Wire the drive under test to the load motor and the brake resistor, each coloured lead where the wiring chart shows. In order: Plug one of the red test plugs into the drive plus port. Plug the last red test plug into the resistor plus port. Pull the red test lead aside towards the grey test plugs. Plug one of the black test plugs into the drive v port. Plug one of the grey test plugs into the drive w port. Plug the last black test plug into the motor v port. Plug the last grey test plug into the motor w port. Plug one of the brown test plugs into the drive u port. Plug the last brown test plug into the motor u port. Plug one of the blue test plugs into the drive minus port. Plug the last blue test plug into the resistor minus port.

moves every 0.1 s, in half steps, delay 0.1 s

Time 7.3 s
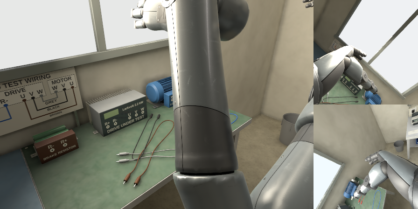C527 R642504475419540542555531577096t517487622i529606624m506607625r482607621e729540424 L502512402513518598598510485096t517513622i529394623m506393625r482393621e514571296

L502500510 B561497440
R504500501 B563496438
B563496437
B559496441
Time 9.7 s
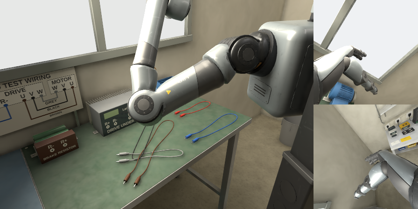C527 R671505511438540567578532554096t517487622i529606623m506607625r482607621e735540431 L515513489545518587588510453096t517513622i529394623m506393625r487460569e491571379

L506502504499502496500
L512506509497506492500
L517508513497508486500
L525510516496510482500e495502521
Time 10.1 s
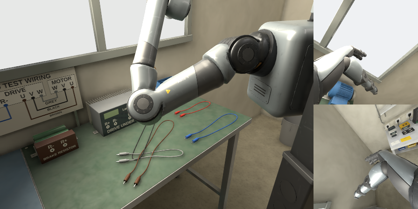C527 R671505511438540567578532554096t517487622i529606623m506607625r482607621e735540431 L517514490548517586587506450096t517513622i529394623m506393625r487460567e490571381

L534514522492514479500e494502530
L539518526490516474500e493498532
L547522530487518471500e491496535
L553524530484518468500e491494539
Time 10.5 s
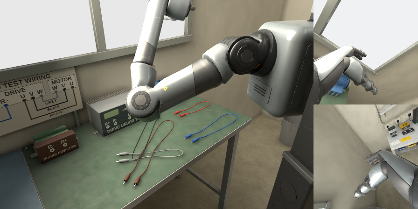C527 R671505511438540567578532553096t517487622i529606623m506607625r482607621e735539431 L525517495559513579580488442096t517513622i529394623m506393625r487460567e488571388

L560526529481518464500e490490542
L567530531477520461500e490488544
L570534530473520461500e492486548
L574538528469518460500e490484548
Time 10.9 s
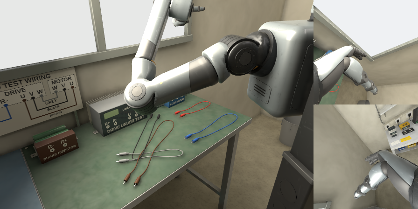C527 R671505511438540567578532553096t517487622i529606623m506607625r482607621e735539431 L541524502574505567561455435096t517513622i529394623m506393625r487460567e487568397

L575542526463516462500e491480552
L574548522459514464500e494476553
L573552518453512466500e493472550
L569558513450508467500e497470550
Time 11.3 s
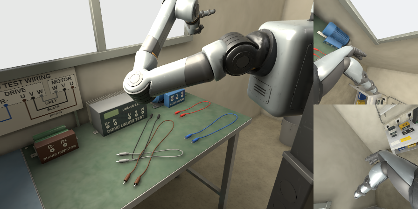C527 R671505511438540567578532553096t517487622i529606623m506607625r482607621e735540431 L556532506581502559541426446096t517513622i529394623m506393625r487460567e485563409

L565562510444504469500e497466550
L560566506441500473500e498462548
L549568501439494480500e499458545
L539574496439488484500e502458542
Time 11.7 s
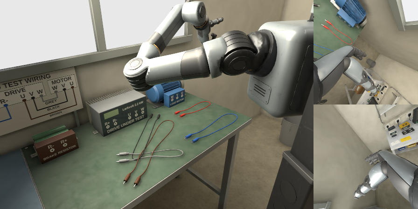C527 R671505511438540567578532553096t517487622i529606623m506607625r482607621e735539431 L570546508583507556521404481096t517513622i529394623m506393625r487460567e485555419

L530578493436484487500e500458536
L519576489437478491500e504456535
L508574486437474497500e503454531
L498574482439470501500e507456530
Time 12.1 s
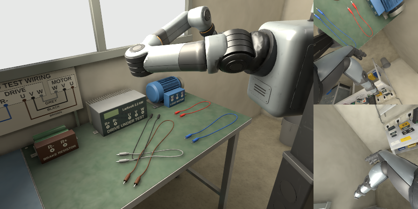C527 R671505511438540567578532553096t517487622i529606623m506607625r482607621e735539431 L575565506575531559511407535096t517513622i529394623m506393625r487460567e486546426

L487570481440466505500e504456524
L479566478443464508500e506456521
L468560476445462512500
Re500498500 L461552476447458513500e507458512
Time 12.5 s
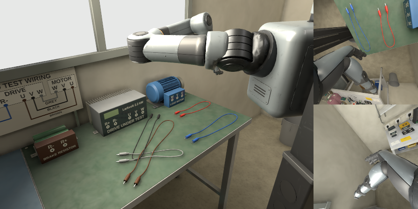C527 R671505511438540567578532554096t517487622i529606623m506607625r482607621e735539431 L570580502556560557501431572096t517513622i529394623m506393625r487460567e487538430

L459548475452456513500e505452509
L453536477456456514500e506452504
L452534473459458515500e505462502
L450526474461458516500e504468501
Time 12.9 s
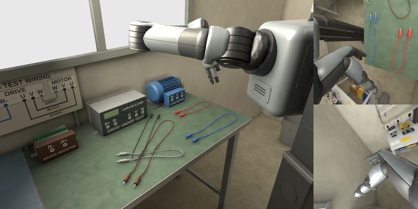C527 R671505511438540567578532554096t517487622i529606623m506607625r482607621e735540431 L560590496532582547480457588096t517513622i529394623m506393625r487460567e488529431

L451520475465458515500e503470497
L454516479469460514500e502472495
L456512478471462513500e502478495
L460508478475466513500e502480495
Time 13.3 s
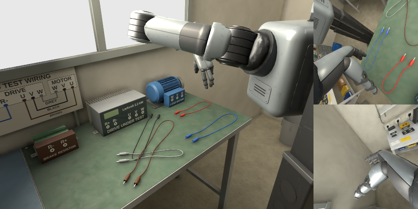C527 R671505511438540567578532554096t517487622i529606623m506607625r482607621e735539431 L550593491513593534459474588096t517513622i529394623m506393625r487460567e488523430

L465504481479470512500e502480495
L470502483481474511500e503480497
L474502486484476508500e503484497
L479502489488480507500e500490494
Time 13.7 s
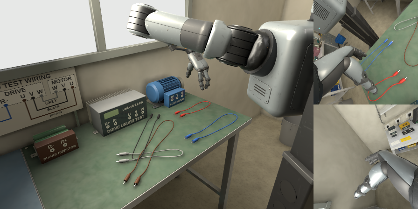C527 R671505511438540567578532554096t517487622i529606623m506607625r482607621e735540431 L542595486497598519441483579096t517513622i529394623m506393625r487460567e489519429

L484500491491486505500e501492497
L489500493493490505500e502494499
L495500498496494501500
L497500499498498501500
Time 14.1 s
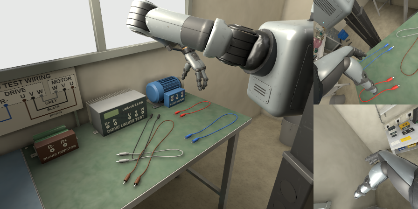C527 R671505511438540567578532554096t517487622i529606623m506607625r482607621e735540431 L539595485493599513435486575096t517513622i529394623m506393625r487460567e489518429

hold
L500500500
hold
Lt500497501i500502501m500503500
L500502500t500492502i499508501m500508500
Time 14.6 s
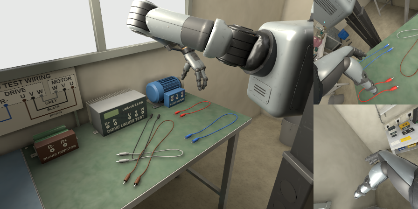C527 R671505511438540567578532554096t517487622i529606623m506607625r482607621e735539431 L539595485493599513435486575096t517512622i529395624m506395625r487460567e489518429

L499504503t500488502i499511501m500512500
L499506503t500489501i499512500m500512500
L499510504503500501500t500489500i499511500m500512500
L498512505504500501500t500491499i499512500m500512500
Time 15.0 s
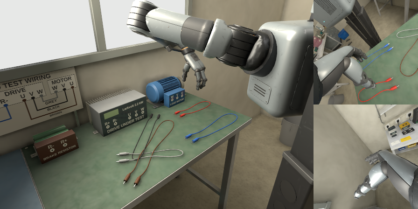C527 R671505511438540567578532554096t517487622i529606623m506607625r482607621e735539431 L539597486492599514435485575070t517497624i527411625m506410625r487460567e489518429

L498514505t500490500i499512500m500512500
L498514505504500501500t500489500i499511500m500512500
L498516507t500488500i499512500m500512500
L496518508504500501500t500490500i499511500m500512500
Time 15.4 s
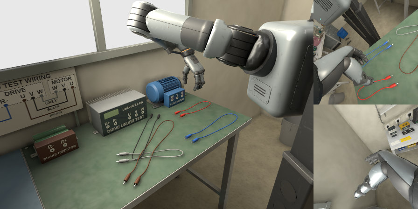C527 R671505511438540567578532554096t517487622i529606623m506607625r482607621e735539431 L538599487492598516435483574045t517486624i526424625m506424625r487460567e489519430

L496520506505500502500t500491500i499505500m500505500
L496518506507500502500t500499500
L498518507t500490498i499507499m500506498r500500498
L498520507504500501500t500499500i500502500m500502500r500500499
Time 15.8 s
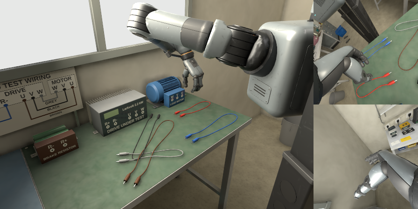C527 R671505511438540567578532554096t517487622i529606623m506607625r482607621e735539431 L537603489492598520435480574031t517478624i526431625m506430624r487460567e489520430

L496522508504500501500t500494499i500503499m500503499
L496522508504500501500t502481495i499508498m500509498r500500498
L497522510504500501500t500500501i500498500m500499500r500500501
L497522510t499505501m500497501
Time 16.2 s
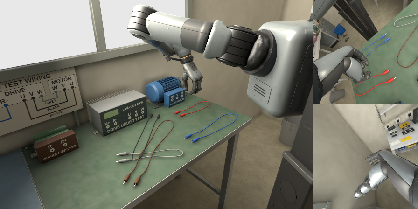C527 R671505511438540567578532554096t517487622i529606623m506607625r482607621e735539431 L537609491491597523436477573016t518468622i525435624m506435623r487460566e489522432

L496522508
L496520508
L497520510498500501500
L497522510496500499500
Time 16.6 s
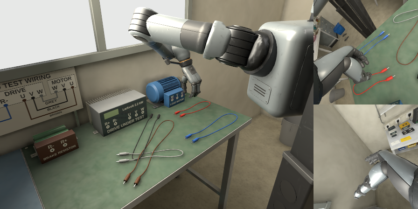C527 R671505511438540567578532554096t517487622i529606623m506607625r482607621e735539431 L536613493491597522436477573027t517475623i526431624m506432624r487460567e490524434

L496522508496500499500
L496520508494500500500
L496520508492500501500
L498520507491500499500
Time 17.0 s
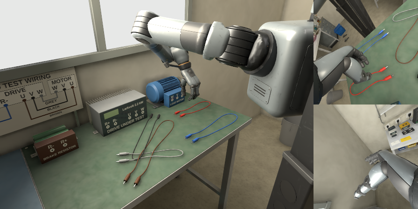C527 R671505511438540567578532554096t517487622i529606623m506607625r482607621e735539431 L535617494491598517436481574027t517475623i526431624m506432624r487460567e492527439

L499520509489500500500
L498518507487500500500e517508530
L498518507487500500500e517510528
L498514507487500498500
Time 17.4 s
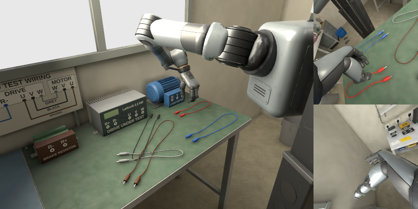C527 R671505511438540567578532553096t517487622i529606623m506607625r482607621e735539431 L535622496491599507435489576027t517475623i526431624m506432624r487460567e495530444

L498516505487500498500
L498514505489498500500
L499512503489498500500
L501508502
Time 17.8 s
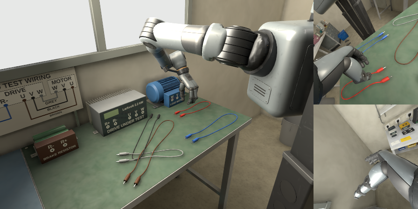C527 R671505511438540567578532554096t517487622i529606623m506607625r482607621e735539431 L535625496492600499435495576027t517475623i526431624m506432624r487460567e498533449

L501504502496500499500
L500502500
hold
hold
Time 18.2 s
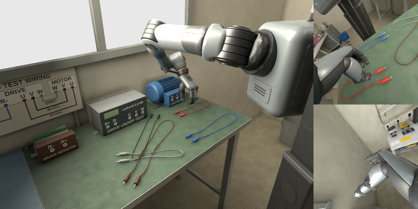C527 R671505511438540567578532554096t517487622i529606623m506607625r482607621e735539431 L535625496492600497435497576027t517475623i526431624m506432624r487460567e498534450

hold
L497508497
L494520494500502500500
L489538487
L488550483
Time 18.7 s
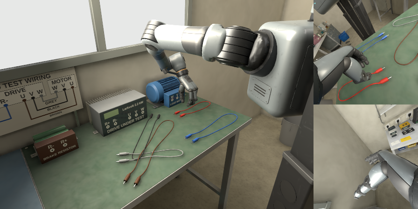C527 R671505511438540567578532554096t517487622i529606623m506607625r482607621e735539431 L534628495492600497435497576027t517475623i526431624m506432624r487460567e498536449

L488554483
L489552487t500497500i500502500m500502500
L495546491i500501500m500501500
L497538497t501492498i500503499m500503499r500500498
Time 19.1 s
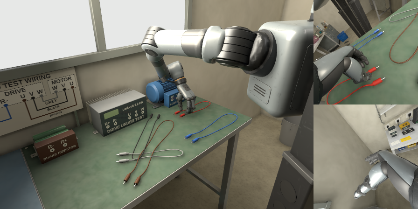C527 R671505511438540567578532554096t517487622i529606623m506607625r482607621e735539431 L532640492492600497435497576025t517474623i525432624m506433624r487460567e498542450

L500528500t501500500i500499500m500500501r500500499
L498522501t500496499i500502500m500501501r500500499
L497522503t500493499i500503500m500502501r500500497
Lt501487497i500505500m500504500
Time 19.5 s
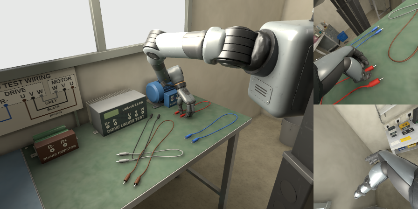C527 R672504510438539567578532554096t517487622i529606623m506607625r482607621e735540431 L532642491493600497435498576018t517470623i525435623m506436622r487460566e499544450

Lr500500497
Lt501493498i500505500m500503500r500500497
L494522506503500503500t500494498i500505499m500504499
Li500506499r500500497
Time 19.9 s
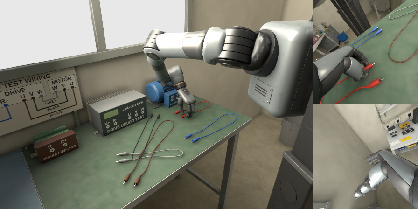C527 R672505510438539567578532554096t517487622i529606623m506607625r482607621e735540431 L532642491493600496435499576008t518462621i525436623m506439622r487460561e499544450

Lm500504500r500500497
hold
Lt501494498r500499498
hold
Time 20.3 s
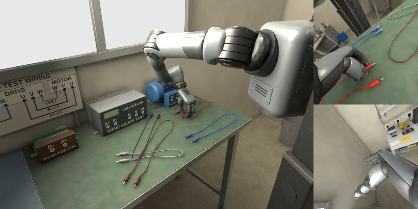C527 R672504510438539568578532554096t517487622i529606623m506607625r482607621e735540431 L532642491493600497436498577007t518462621i525437623m506440622r487460558e499544450

L494518506t501493498r500499499
L492512507r500499499
L491502505503502503500i500506499r500498499
L489488498505504502500m500504499
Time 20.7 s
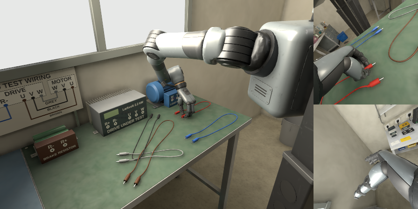C527 R671505511438540567578532553096t517487622i529606623m506607625r482607621e735540431 L532642492492600498437497577007t518462621i525438624m506440623r486457556e499543450

L482472485508510505500t501492498m500505499
L472456470514518508500t500494498i500504499m500503499
L455452453515530512500t500495499
L437456438514542514500m500503499e467438440
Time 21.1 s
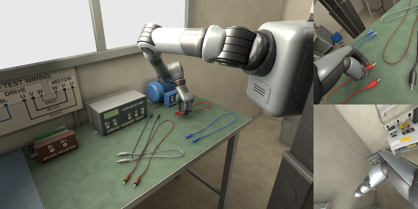C527 R671505511438540567578532553096t517487622i529606623m506607625r482607621e735539431 L525635486488599508448487584006t517462622i525438624m506440623r486457556e493534442

L422466426507552519500t501493498i500505499m500504499e474442439
L410476418502556523500t501491497m500505498
L402482412494560525500t501490496i500505499
L397486410487564528500
